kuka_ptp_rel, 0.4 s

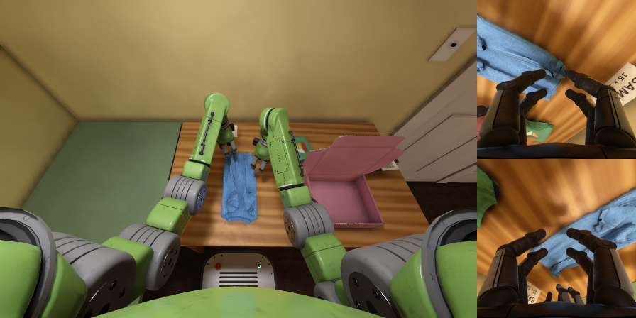R joints -12 -12 71 50 131 138 -10, 502 -96 93, 0 6 -100, -87 50 3, 31, tips 18 -24 147, 18 24 146, -18 24 146, -18 -24 147. L joints -14 19 35 55 58 -139 -85, 580 52 91, 0 -9 -100, 89 45 -4, 32, tips 18 24 147, 18 -24 147, -18 -24 147, -18 24 146. Torso joints 716. Base. Head 0 57. Camera 104 0 749, 54 0 -84, 0 -100 0

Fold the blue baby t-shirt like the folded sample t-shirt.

R: PTP_REL {A1 -0.87, A2 10.41, A3 -5.37, A4 -7.67, A5 3.14, A6 -4.89, A7 -10.33}
R: GRIP(31.2)
L: PTP_REL {A1 0.09, A2 2.29, A3 -3.28, A4 0.36, A5 -0.60, A6 0.27, A7 -13.40}
L: GRIP(31.8)
